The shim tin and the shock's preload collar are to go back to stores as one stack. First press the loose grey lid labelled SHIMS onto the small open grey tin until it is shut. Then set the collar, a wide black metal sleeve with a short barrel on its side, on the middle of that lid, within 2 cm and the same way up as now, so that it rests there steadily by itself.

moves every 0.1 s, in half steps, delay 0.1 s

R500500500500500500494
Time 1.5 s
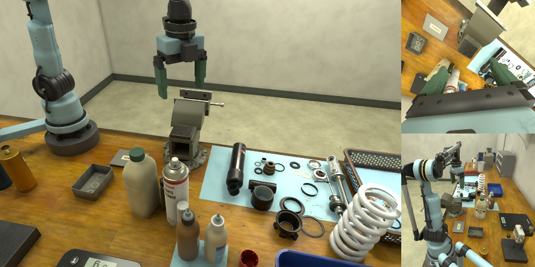C537 R490567383500600500583500556094

R487506502500496500500
R467516501500490500500
R446526500500482500500
R429534502500474500500
R420542501500468500500
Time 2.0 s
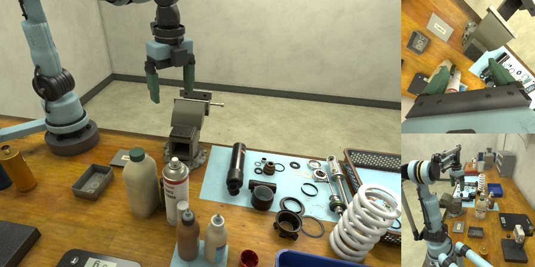C537 R482571383501600500577499564088

R418548500499466502500
R424552498501464503500
R428556499501462503500
R434560500500462500500
R441566502500464500500
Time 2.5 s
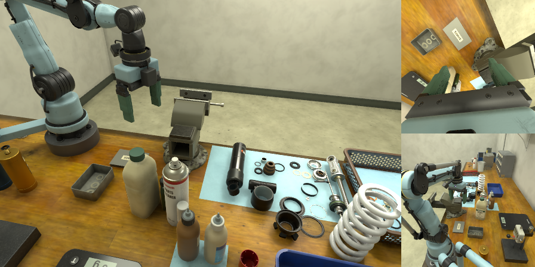C537 R461586383501600500550500586088

R450574502499466502500
R454580503499464502500
R462580505499466502500
R469576505500472500500
R480564502500482500500
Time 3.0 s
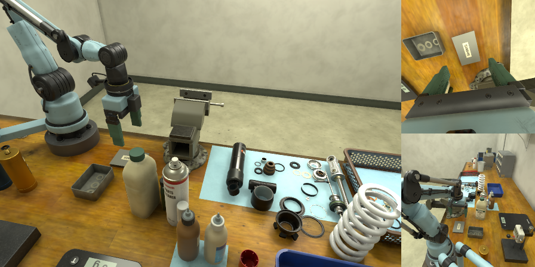C537 R450606384500600500523500597088

R488552500500490500500
R497532501
R499514502
hold
R500500500
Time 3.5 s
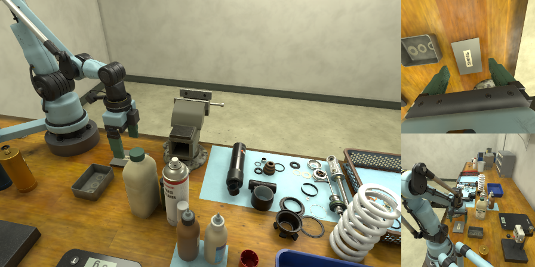C537 R449613384500600500519500598088

hold
R500506500
R500526500
R500546500
R503554499
R502550501
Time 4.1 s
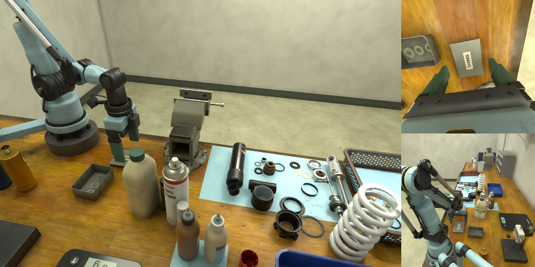C537 R449618384500600500519500598088

R500538500
R497524501
R500512500
R500504500
hold
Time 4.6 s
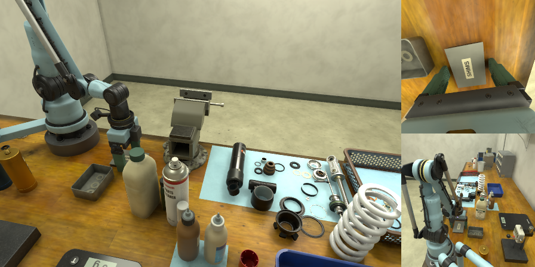C537 R449627384500600500519500598088

R500500500500498500460
R500500500500498500460
R500500500500500500460
hold
R500500500500500500460
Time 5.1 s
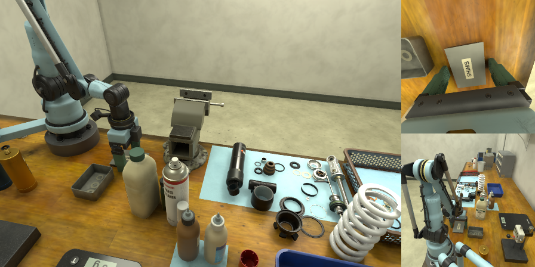C537 R449627384500600500518500598083

R500500500500500500460
R500500500500500500490
R500500500500500500490
R500500500500500500490
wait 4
R500482500500508500500
R498464499499516502500
R498456496499526502500
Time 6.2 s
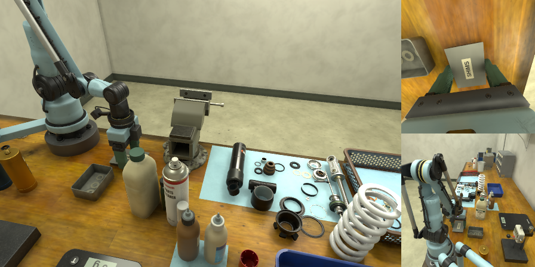C537 R449625384500600500522500598070

R497458493499532502500
R493462489499536502500
R490466485499538502500
R490470482499538502500
R488474481499536502500
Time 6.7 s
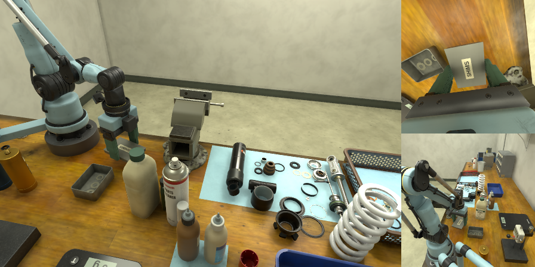C537 R447615382498600499550501587070

R487478478499536502500
R486480477499538502500
R484484476499538502500
R482488475499538502500
R482492475499538502500
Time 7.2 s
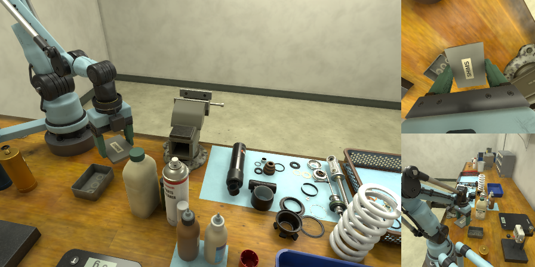C537 R443610376497600500575503566070

R483494474499538502500
R482496473501536503500
R482498473501536503500
R482502473499536502500
R484502472499538502500
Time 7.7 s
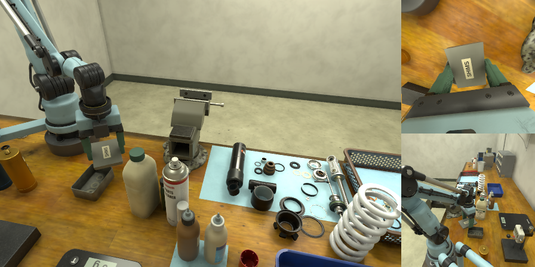C537 R439608369495600501593504537070

R485502470501538503500
R485504470501538503500
R485506470501536503500
R486508468499536502500
R486512468499538502500
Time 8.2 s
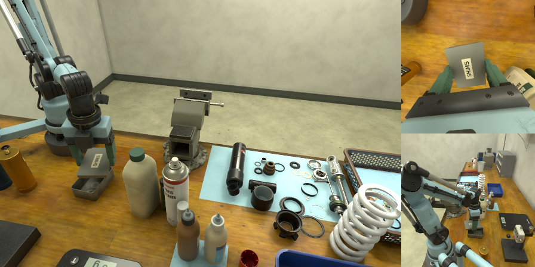C537 R434610361494600504600506502070

R486518468501536503500
R485520470502530501500
R488520474500524500500
R492512486500514500500
R497504493
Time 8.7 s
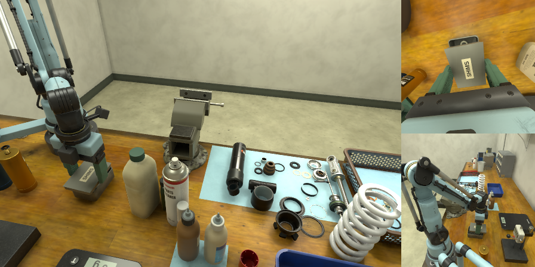C537 R431614354495600506597507477070

hold
R500500500
hold
R501504505
R504512512
R504516516
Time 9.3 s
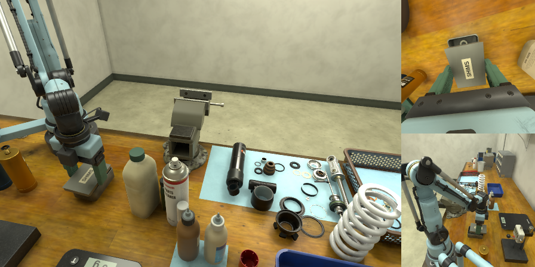C537 R431615355495600506597507477070

R502514515
R499510513
R497504512
R497502510499500497500
R497504505496500495500
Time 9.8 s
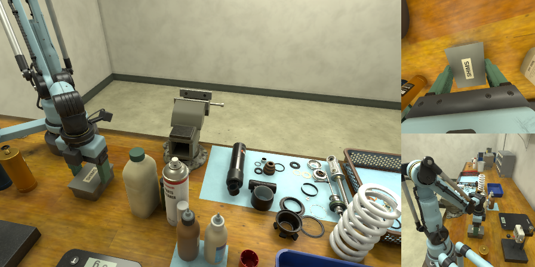C537 R431618358495600506597507477070

R499506502492500493500
R500508500492500493500
R500508500494500494500
R500510500
R500510500498500499500
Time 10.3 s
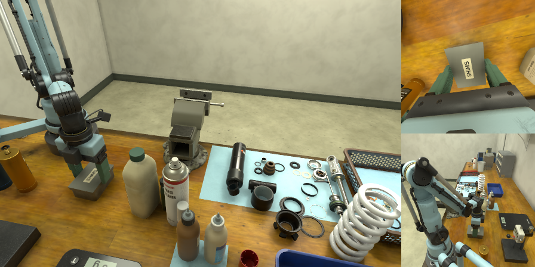C537 R431619359500600501597500477070

R500510500
R500512500
R500516500
hold
hold
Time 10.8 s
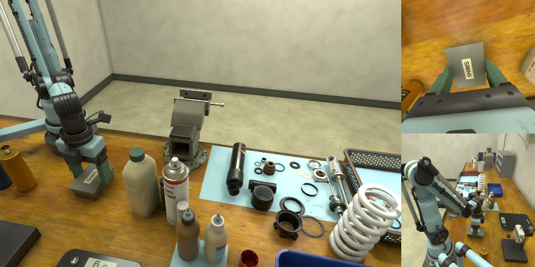C537 R431620359500600500597500477071

hold
R500516500
R500520500
hold
hold
hold
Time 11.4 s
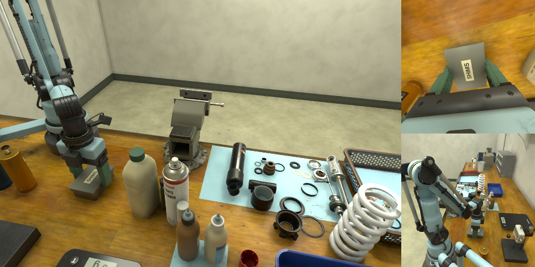C537 R431622358500600500597500477071

R500504500
R500502500500500500510
R500500500
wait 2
R500496500
R500478500
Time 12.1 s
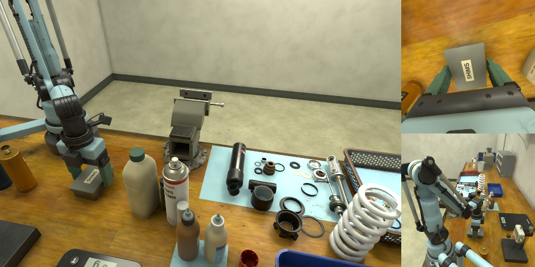C537 R431622358500600500597500477080

R500462500
R498468499
hold
hold
R500500500500500500468
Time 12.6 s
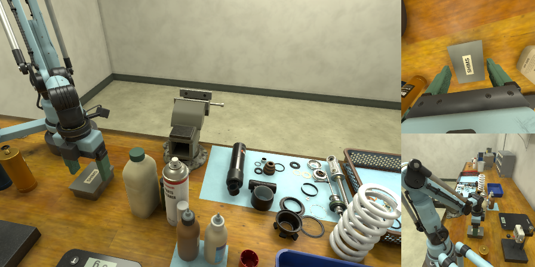C537 R431616358500600500597500477080

hold
hold
hold
hold
hold
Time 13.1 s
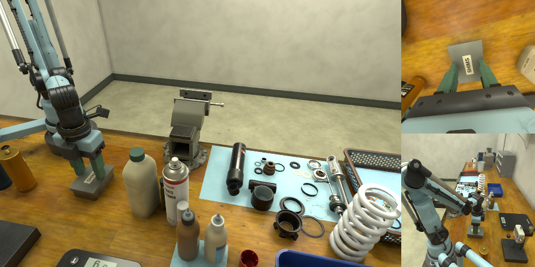C537 R431616358500600500597500477048

R500502500
R500506500
R500508500
R500510500
R500512500
R500512500
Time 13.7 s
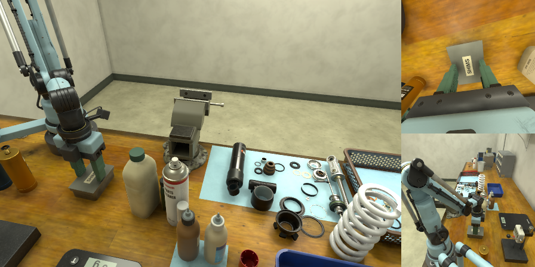C537 R431617358500600500597500477048

R500512500
R500518500
R500520500
R500522500
hold
R500500500
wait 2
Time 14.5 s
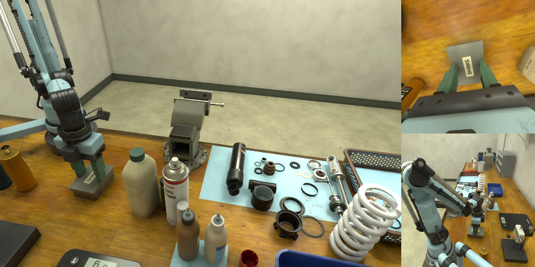C537 R431618358500600500597500477048

hold
hold
R504480500500498500500
R512458503500492500500
R532440512497482501500
R555434521496474500540
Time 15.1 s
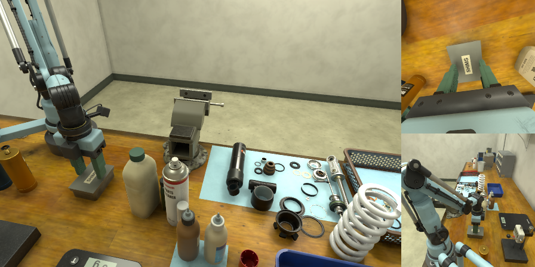C537 R432614358500600500598500479048

R573430526495468501540
R581432525495464501540
R583440525496462500540
R586446524495460497532
R586456519495462497500
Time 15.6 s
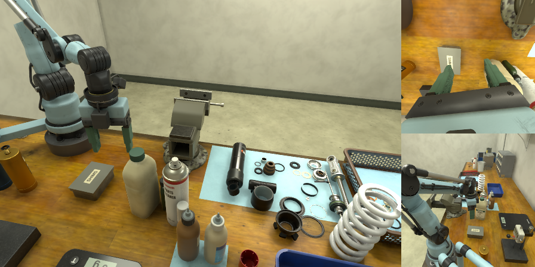C537 R452596365500600495599501511084

R588462516495462497500
R592472511495462497500
R594478507495462497500
R593486505495462497500
R593492500495460497500
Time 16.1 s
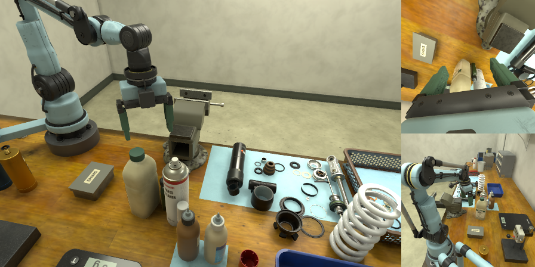C537 R473588368504600491592500540094

R594500496496462495500
R593504493496462495500
R593508489496462495500
R592512483496462495500
R594518480496462495500
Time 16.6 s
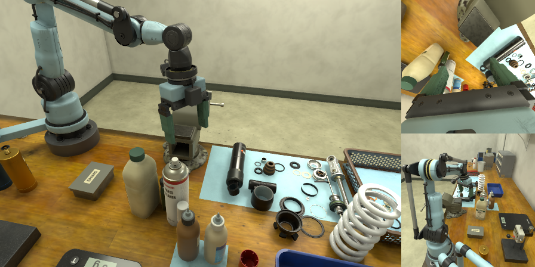C537 R499588366510599489570500571094

R592524476497462493500
R590530468497462493500
R588534462497462493500
R588540459497464493500
R584546457497464493500
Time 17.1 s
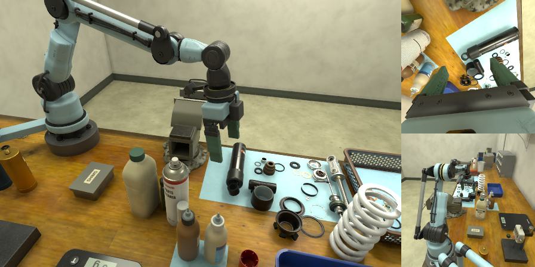C537 R523595359518598492542500591094

R573548460499468495500
R562548467499474495500
R544544477499482497500
R529538487499488497500
R513524494
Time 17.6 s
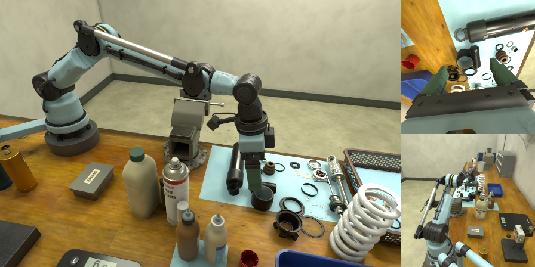C537 R538606351523597495521500598094

R504508498
R501500498500500500500
hold
hold
R504518500
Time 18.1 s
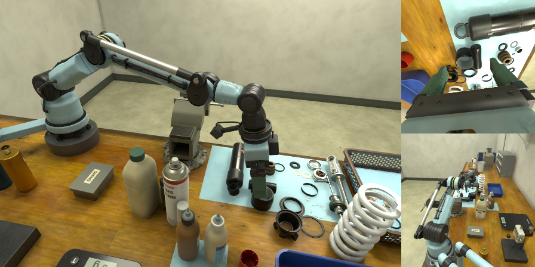C537 R540609350523597496518500598094

R508536498
R513550498
R513552498
R513548498
R508540498
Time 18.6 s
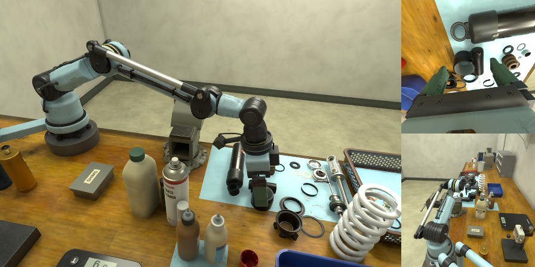C537 R542618349523597496518500598094

R505528499
R504518500
R503508499
hold
hold
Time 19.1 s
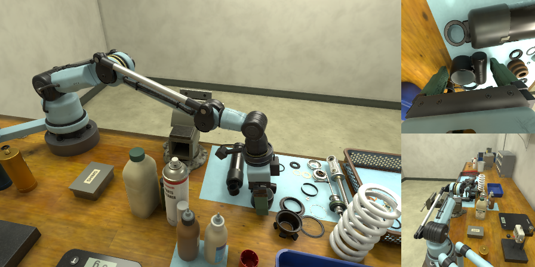C537 R544625349523597496518500598094

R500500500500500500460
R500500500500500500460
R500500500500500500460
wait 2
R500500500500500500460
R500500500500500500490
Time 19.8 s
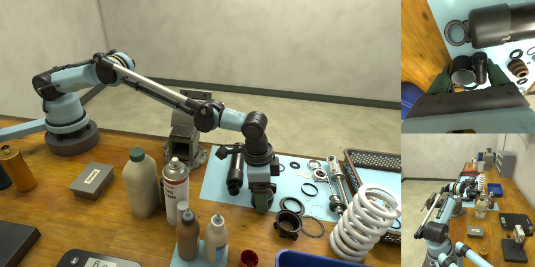C537 R544625349523597496518500598076

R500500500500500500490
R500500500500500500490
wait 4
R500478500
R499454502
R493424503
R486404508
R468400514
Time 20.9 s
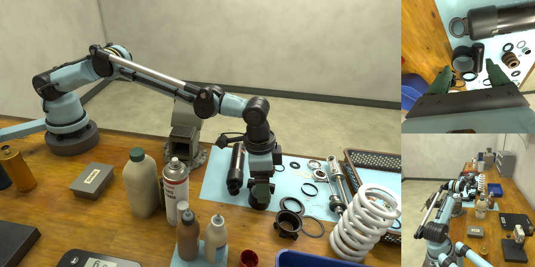C537 R543614350523597496518500598076

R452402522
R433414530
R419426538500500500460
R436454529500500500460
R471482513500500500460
